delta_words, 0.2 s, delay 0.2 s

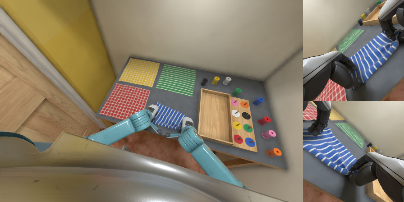R 171 642 221, 1 100 4, 37 -4 93, 0, tips 16 44 121, 21 57 124, 5 56 123. L 9 628 282, 1 100 3, -36 4 -93, 27, tips 15 -26 125, 21 -67 126, 4 -68 125. Base. Camera 1438, 0 85 53, 100 0 0

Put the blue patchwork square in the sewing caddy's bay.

R down 1 tipaway 0t504527486i498479491m500492496 L right 1 down 2 near 4 ccw 1 open 12t500506500i500494500m500494500 B500500500
